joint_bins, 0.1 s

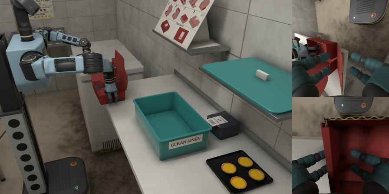R joints 97 25 -118 99 91 -68 -19, 442 -94 851, 0 -7 -100, -4 100 -7, 41, tips 19 -29 113, 19 28 113, -19 28 113, -19 -28 113. L joints 41 85 -55 122 -63 59 114, 373 210 935, 1 -65 -76, -3 76 -65, 41, tips 19 29 113, 19 -29 113, -19 -28 113, -19 29 113. Torso joints 697. Base. Camera 210 -1389 1602, 29 83 -48, 94 -34 -1

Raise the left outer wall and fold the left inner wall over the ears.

128 128 128 128 128 128 128 103 128 128 128 128 128 128 128 128 128 128 128 128 128 128 128 128 128 128 127 94 128 128 128 128 128 128 128 128 128 128 128 128 128 128 128 128
